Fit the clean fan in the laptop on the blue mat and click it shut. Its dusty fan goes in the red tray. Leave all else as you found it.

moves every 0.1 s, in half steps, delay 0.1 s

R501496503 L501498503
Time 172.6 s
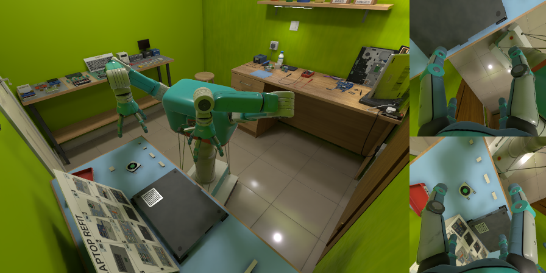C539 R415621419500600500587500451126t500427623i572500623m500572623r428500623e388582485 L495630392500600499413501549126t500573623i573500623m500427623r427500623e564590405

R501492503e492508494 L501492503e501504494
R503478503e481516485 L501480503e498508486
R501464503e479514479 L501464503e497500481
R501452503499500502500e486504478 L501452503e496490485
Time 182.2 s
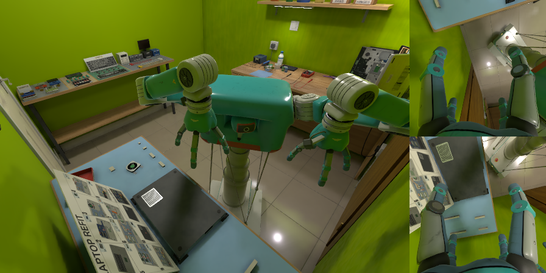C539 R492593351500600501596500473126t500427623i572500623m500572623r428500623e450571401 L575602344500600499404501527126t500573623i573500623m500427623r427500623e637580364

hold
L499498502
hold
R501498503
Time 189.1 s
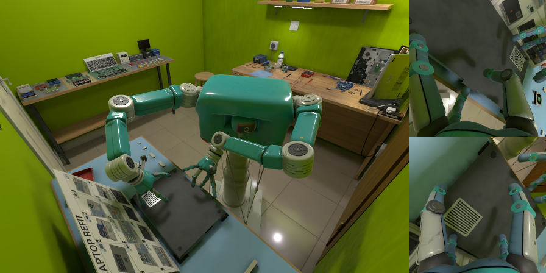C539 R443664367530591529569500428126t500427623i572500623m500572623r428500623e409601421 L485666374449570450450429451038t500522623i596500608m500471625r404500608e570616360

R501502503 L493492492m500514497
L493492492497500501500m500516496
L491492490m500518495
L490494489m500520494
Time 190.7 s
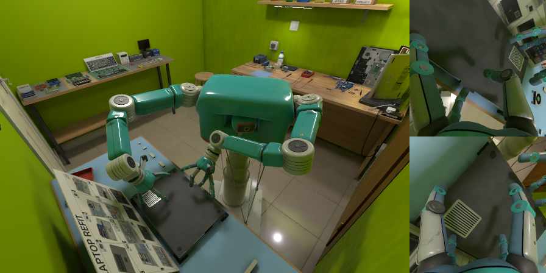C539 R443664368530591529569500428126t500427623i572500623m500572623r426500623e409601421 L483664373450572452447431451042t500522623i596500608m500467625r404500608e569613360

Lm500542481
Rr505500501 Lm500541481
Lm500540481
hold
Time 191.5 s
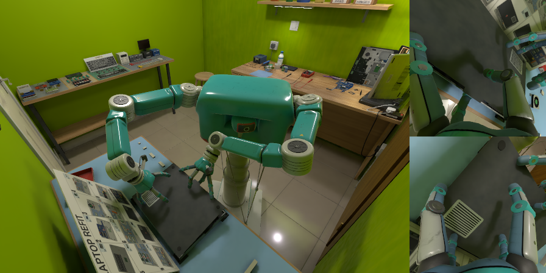C539 R443663367529591528569500428126t500427623i572500623m500572623r430500624e409601421 L481664371449570450450428452015t500522623i598500607m500493617r402500607e569613360

Rr499500500 L499492497491500511500t500495500m500490506
Rr498500500 L502490501488500512500t500495500m500490504
R501502503r497500499 L503486503487500514500t500495500
R501488503 L503484503487500514500t500495500
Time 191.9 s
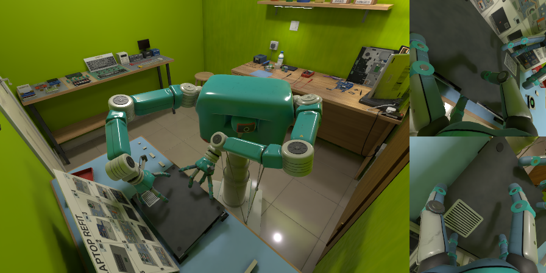C539 R443663367529591528569500428126t500427623i572500623m500572623r431500624e409601421 L481663370445563446454423456021t500516623i596500608m500482623r403500608e569614360

R499472502r496500499 L501482503488500512500t500495500
R499452502 L499480502486500511500t500495500
R501442503r499500500 L499476502486500511500t500495500
R501440503r501500500 L498472499488500512500t500495500
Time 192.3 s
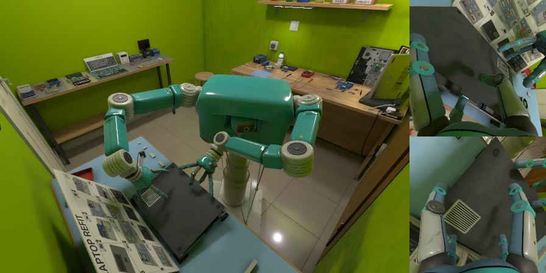C539 R443656367530591529569500428126t500427623i572500623m500572623r426500623e409599421 L481658370438550440464414465016t500510623i596500608m500480623r404500608e569615360

R500442500 L496472498488500512500t500495500e498486499
R499454502 L498472499488500512500t500497498m500506498e487458505
R501468503 L498474499488500512500t500487490i497500503m500523488r503500503e483440508
R501484503 L499482497t500477479i495500504m500538471r505500504e488456508
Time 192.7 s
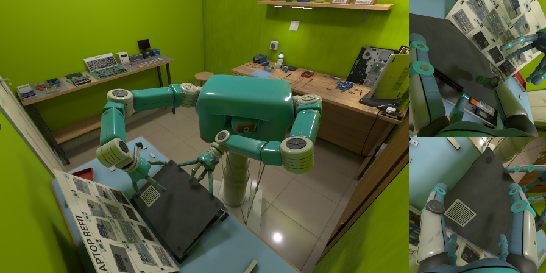C539 R443646367530591529569500428126t500427623i572500623m500572623r428500624e409594422 L480652370434538436472408474008t500504622i596500608m500482623r404500608e568610360

Lt500473472i495500504m500540459r505500504
Lt500478477i495500504m500536462r505500504
Lt500478478i495500504m500536463r505500504
Rt500505500i507500497m500497499r501500499 Li495500504r505500504
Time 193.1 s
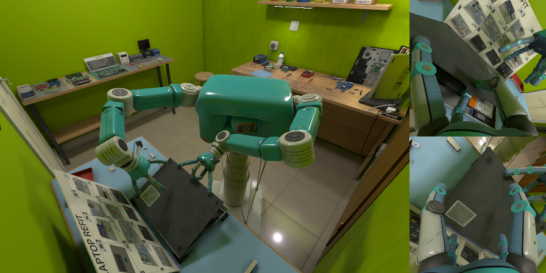C539 R443645367531591529569500428126t500427623i572500623m500572623r428500623e409593422 L480651369433536435474407475000t500498617i592500612m500489619r407500611e567605361

Rt500511503i518500490m500488503r511500503 L501496503499500502500i495500504r505500504
Rt500513503i520500488m500479505r524500506 Li494500504r505500504
Rt500514502i517500488m500478504r524500505 Lr506500504
Ri512500490m500483501r524500502 Li494500504
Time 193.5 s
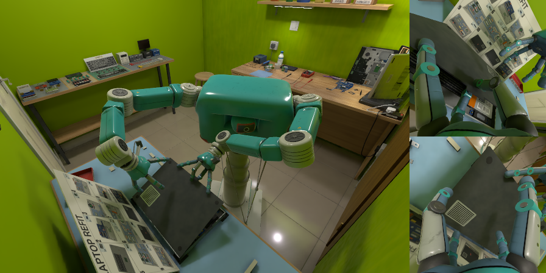C539 R443645367530591529569500428106t500439626i589500614m500559627r442500627e409593422 L480651369433536435474407475000t500498617i588500615m500489619r410500614e567605361

Rt500509500m500489500r524500500 Li494500504r506500504
Rt500508499m500492499r524500498 Lr506500504
Rt500508499m500492498r523500496 Li494500503m500537462
Rt500508498m500493498r522500494 Li495500503r506500503
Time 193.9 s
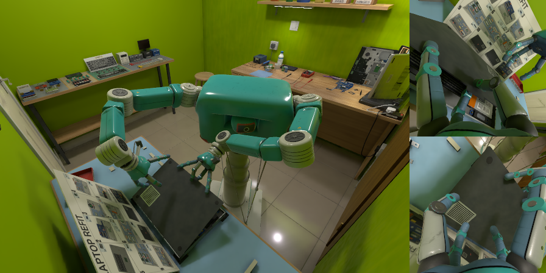C539 R443645367530591529569500428079t500451626i598500607m500543627r470500628e409593422 L480651369433536435474407475000t500498617i584500618m500489619r415500617e567605361

Rt500506498m500494497r522500492 Li495500503r506500503
Rm500495498r521500490 Li495500503r506500503
Rr519500488 Li496500502r506500503
Rr518500487
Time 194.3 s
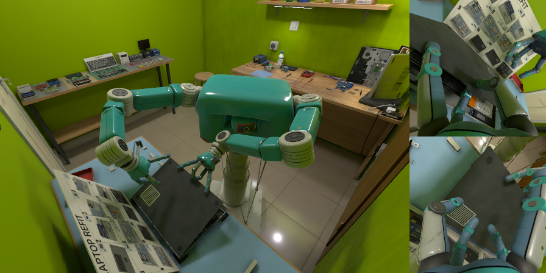C539 R443645367530591529569500428064t500458624i598500606m500536624r496500618e409593422 L480651369433536435474407475000t500498617i582500619m500489619r419500619e567605361

Rr516500486 L499494502
Rr512500487 L499476502i496500502r505500503
Rr507500490 L503456497
Rr504500492 L520452485497496501500
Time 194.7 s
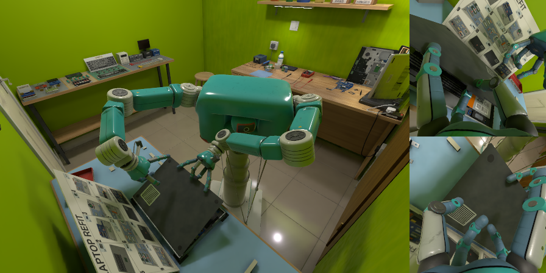C539 R443645367531591529569500428063t500458623i598500606m500535624r514500603e409593422 L480648369433536435474407475000t500497617i581500619m500489619r420500620e567604361

Rr502500493 L541458468497490501500t500479479i495500502r504500502e535468485
Rr501500493 L558472454500486500500e548476480
Rr501500493 L573482445500482500500e563486476
Rr500500493 L577484445499482502500e567488477
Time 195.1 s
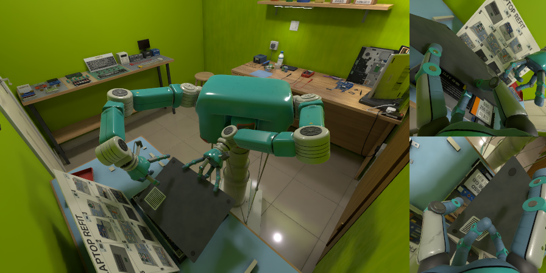C539 R443645367531591529569500428063t500458623i598500606m500535624r517500594e409594422 L490641361438536430476407473000t500498617i579500620m500489619r421500620e575597358

R499500502497498501500r500500495e502494501 L577480445499482502500e566484479
R496518500490492509500 L569470448498482499500e562478488
R493538501479488517500 L562464453498484499500e558476493
R490550502472486523500r500500499 L545470468500488500500e543480497
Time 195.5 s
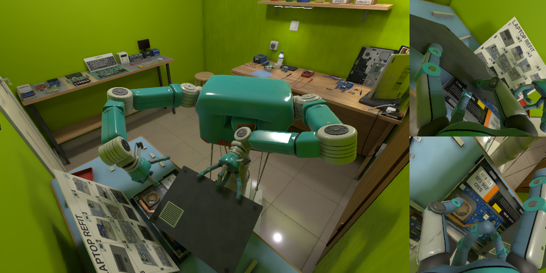C539 R442647367527592527571500430063t500458623i598500606m500535624r517500588e409593423 L505637350447536423480407471000t500498617i579500620m500489619r421500620e590594354

R488550501472484525500 L528480482500492500500
R489550500474486524500 L512488492
R492544499476488520500
R495532502483490514500
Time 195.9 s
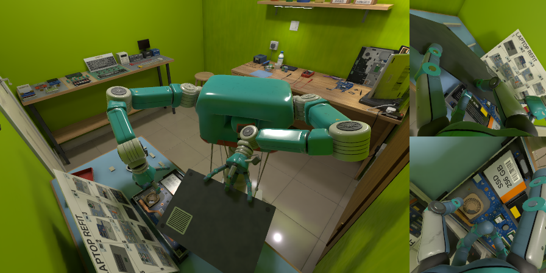C539 R439660366506600507579500439063t500458623i598500606m500535624r517500587e406594427 L512633344452536420481407469000t500498617i579500620m500489619r421500620e597590353

R497516503490494509500
R499506502494496504500
hold
L501498503
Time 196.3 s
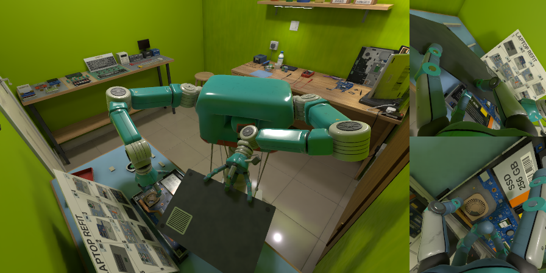C539 R438664366500600500582500443063t500458623i598500606m500535624r517500587e405595429 L512633344452536420481407469000t500498617i579500620m500489619r421500620e597590353

hold
hold
L501496503
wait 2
R501520503
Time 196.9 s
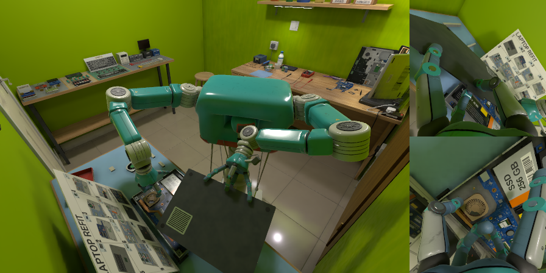C539 R438664366500600500582500443063t500458623i598500606m500535624r517500587e405595429 L512633345452536420481407469000t500498617i579500620m500489619r421500620e597591353

R500542504
R498542504
R499528502
R501518503 Lt500479480m500537461
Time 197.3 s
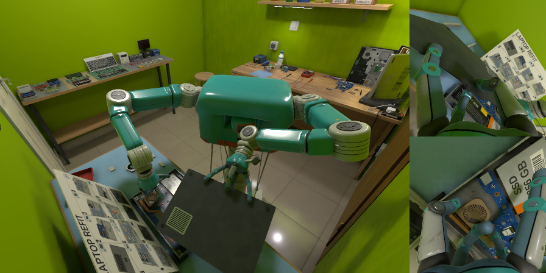C539 R438671366500600500582500443063t500458623i598500606m500535624r517500587e405598428 L512633344452536420481407469000t500498617i579500620m500489619r421500620e597591353

R501510503
hold
Rm500500499
hold
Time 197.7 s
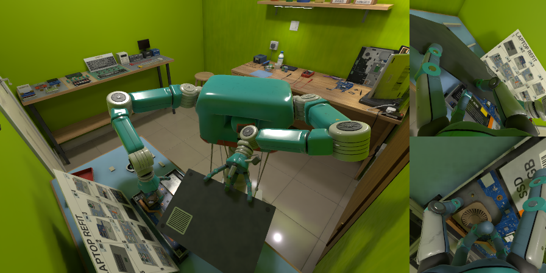C539 R438674367500600500582500443063t500458623i598500606m500535623r517500587e405600427 L512633344452536420481407469000t500498618i579500620m500489619r421500620e597590353

hold
Rt500510500m500496500
hold
Rm500495500
Rt500504499m500493500
R500498500t500506499m500491500
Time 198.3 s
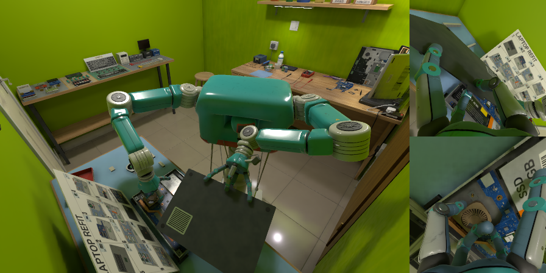C539 R438674367500600500582500443055t500466624i598500606m500534623r517500587e405600427 L512633344452536420481407469000t500498618i579500620m500489619r421500620e597590353

Rt500508498m500489499
Rt500510497m500488497
Rt500511497m500487496
Rt500513496m500487495
Rt500514496
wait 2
R501486503
R501472503
